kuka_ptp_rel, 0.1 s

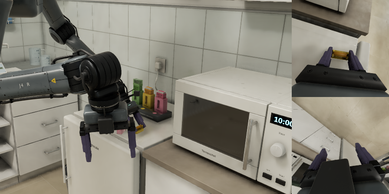R joints -22 -5 24 130 37 -108 40, 252 -389 253, 10 7 -99, -98 16 -9, 94. L joints 18 40 -61 70 -18 2 -148, 452 205 41, 41 -53 -74, -79 -62 0, 50. Torso joints 710. Base. Camera 169 -1051 615, 23 92 -31, 97 -24 2

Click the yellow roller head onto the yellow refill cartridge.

R: PTP_REL {A1 0.05, A2 0.04, A3 0.00, A4 -0.02, A5 -0.01, A6 -0.02, A7 0.02}
L: PTP_REL {A1 -1.61, A2 1.80, A3 2.22, A4 3.08, A5 1.87, A6 -3.34, A7 3.80}
L: GRIP(39.4)
